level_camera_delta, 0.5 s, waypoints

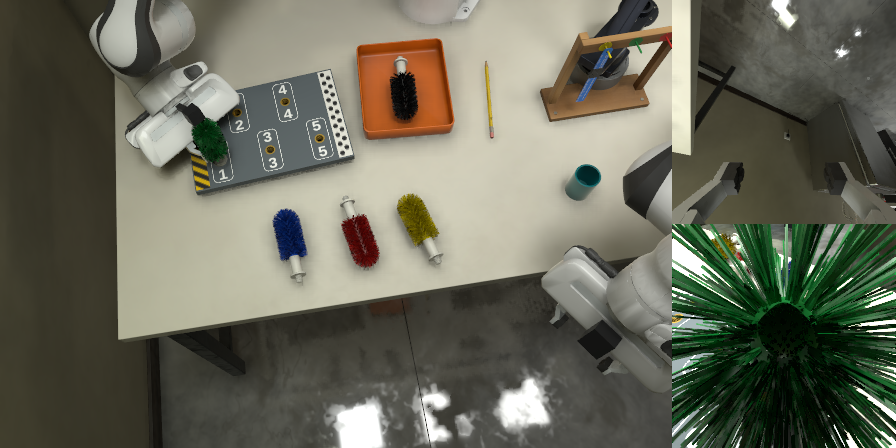R -279 959 529, 59 53 -61, -72 0 -70, 17. L 294 843 151, -34 91 -24, 66 5 -75, 70. Camera 1013, -5 93 37, 100 6 0

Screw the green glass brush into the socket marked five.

R495499493500427501497 L500500500
